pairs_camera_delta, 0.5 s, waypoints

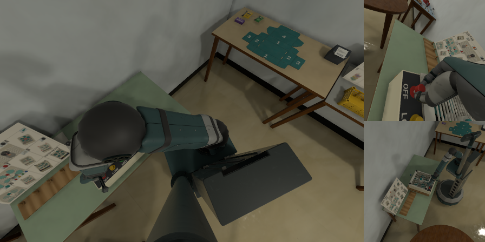R -424 288 628, 0 36 93, -97 24 -10, 6, tips 15 32 124, 15 62 125, 7 45 63. Base. Camera 1573, 0 -36 -93

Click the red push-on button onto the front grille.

position x=+0 y=+4 z=+11 rotation rx=+0.2 ry=+0.0 rz=+0.2 grip=-6 thumb thumb_x=+1 thumb_y=+13 thumb_z=-4 index index_x=+2 index_y=-13 index_z=-4 middle middle_x=+0 middle_y=+0 middle_z=+0 | base forward=+0 left=+0 turn_left=+0.0
